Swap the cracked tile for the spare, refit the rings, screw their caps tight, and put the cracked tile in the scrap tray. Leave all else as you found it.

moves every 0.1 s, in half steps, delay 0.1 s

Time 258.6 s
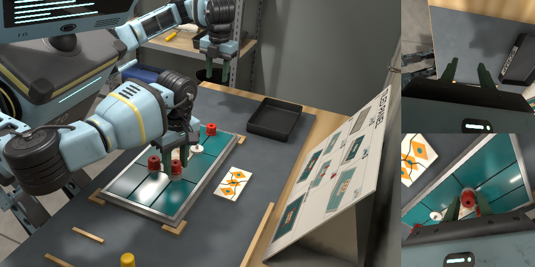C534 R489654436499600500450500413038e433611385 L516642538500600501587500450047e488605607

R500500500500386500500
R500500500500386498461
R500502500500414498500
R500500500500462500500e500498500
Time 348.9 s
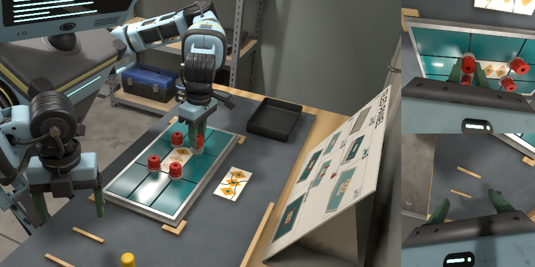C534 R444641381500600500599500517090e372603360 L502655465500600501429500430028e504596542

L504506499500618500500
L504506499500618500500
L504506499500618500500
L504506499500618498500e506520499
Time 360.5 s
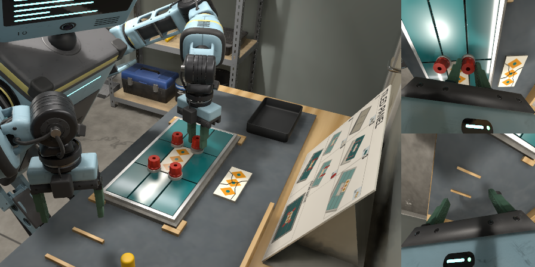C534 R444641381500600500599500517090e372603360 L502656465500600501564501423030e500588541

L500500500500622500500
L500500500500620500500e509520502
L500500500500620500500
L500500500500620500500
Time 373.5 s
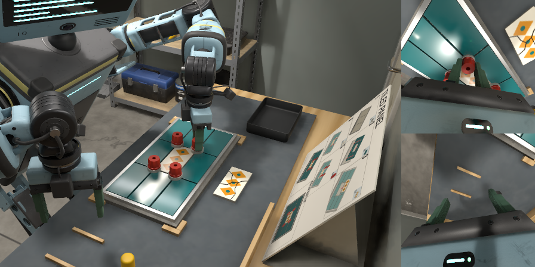C534 R444641381500600500599500517090e372603360 L502657465500600501498501400028e503593541

L502502502500608500500
L502502502500606500500
L502502502500606500500e504512501
L502502502500606500500
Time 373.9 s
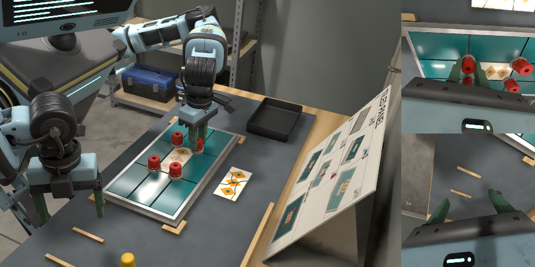C534 R444641381500600500599500517090e372603360 L502657464500600501427500432028e504598541

L502502502500606500500
L502502502500606500500
L502502502500606500500
L503502504500606500500
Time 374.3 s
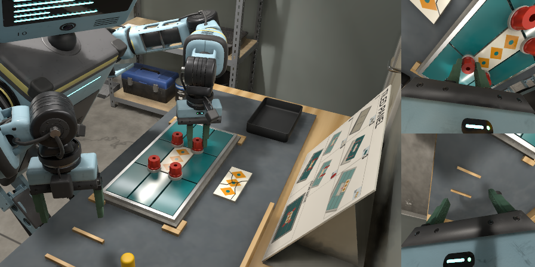C534 R444641381500600500599500517090e372603360 L502657464500600501401500514028e505602541

L503502504500606500500e502508502
L505502503500606500500
L505502503500606500500
L505502503500608500500
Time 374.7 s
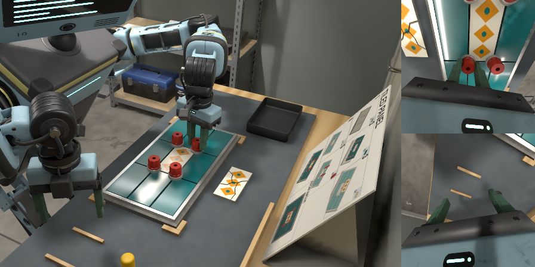C534 R444641381500600500599500517090e372603360 L502657464500600501441499581028e506604541

L504502501500606500500
L502502502500606500500e502510502
L502502502500606500500
L502502502500610500500
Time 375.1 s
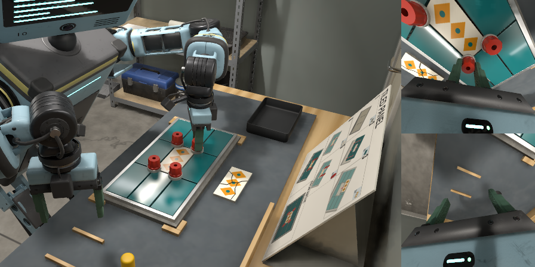C534 R444641381500600500599500517090e372603360 L502657464500600501504499600029e507607541

L500502502500612500500
L499502504502604500500e502508498
L499502504500566500500
L501502504500526500500
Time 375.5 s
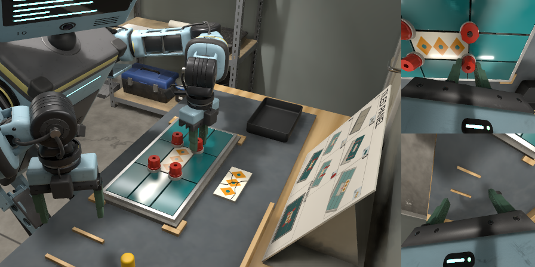C534 R444641381500600500599500517090e371602360 L502657464500600500566500575028e507609541

hold
hold
L500502502500518500500
L500502500500536500500
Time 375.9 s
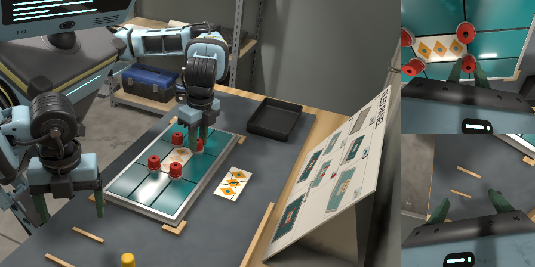C534 R444641381500600500599500517090e371602360 L502657464500600500570500572028e507609541

L500502500502554500500
L500502500500564500500
L500502502500544500500
hold
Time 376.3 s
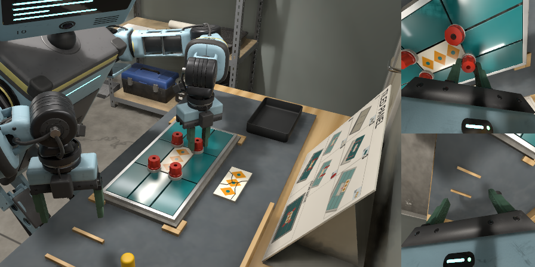C534 R444641381500600500599500517090e371602360 L502657463500600501590500544030e507610540

L500502502500506500500
hold
hold
L500502502500502500514
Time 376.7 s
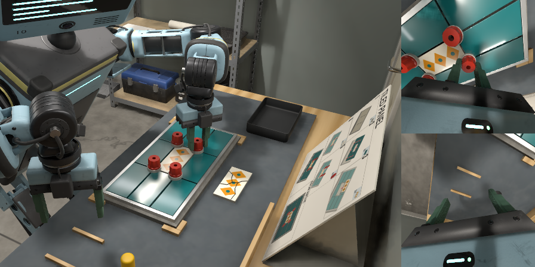C534 R444641381500600500599500517090e371602360 L502657463500600501591500542030e507611540

L500502502500502500512
hold
hold
L500496500
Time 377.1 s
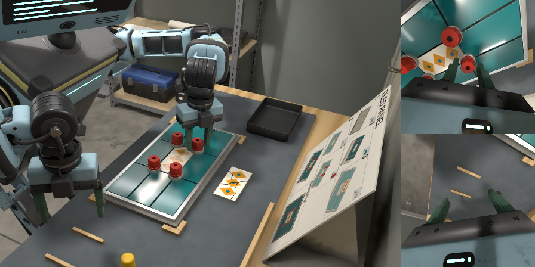C534 R444641381500600500599500517090e372602360 L502657464500600501591500541042e507611540

L500478500
L502458498500496500500
L506450491500478500500
L515454481500452500530e488464480
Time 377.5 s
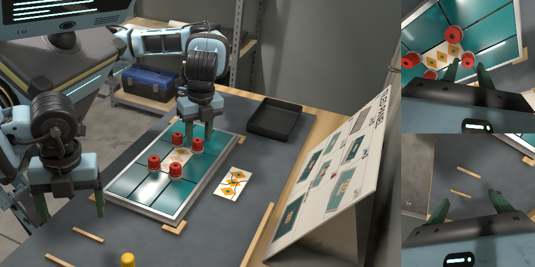C534 R444641381500600500599500517090e372602360 L503650463500600500588500548042e506607539

L527472470502426500500
L531492463502410500500
L535504459500404500500
L535508459500402500500
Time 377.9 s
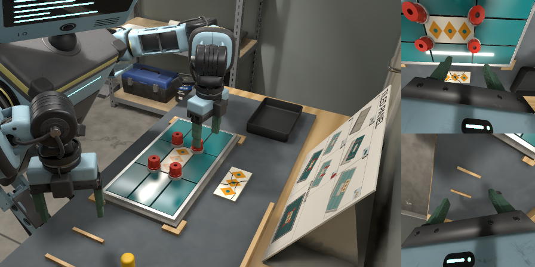C534 R444641381500600500599500517090e372603360 L510647455500600501543499590072e503603531

L535506460500402500500
L535506459500402498500
L535504459500402498500
L533506459500402498500
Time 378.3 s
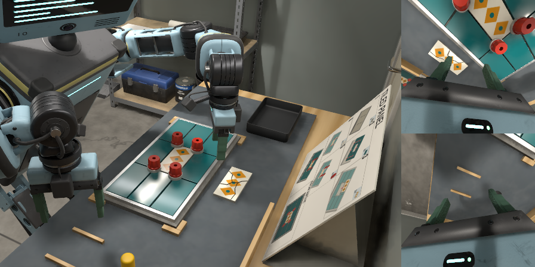C534 R444641381500600500599500517090e372603360 L517648447500600501471499596072e499603520

L535506459500400500500
L533506461500404500500
L528506468500420498500
L522504475500438498500
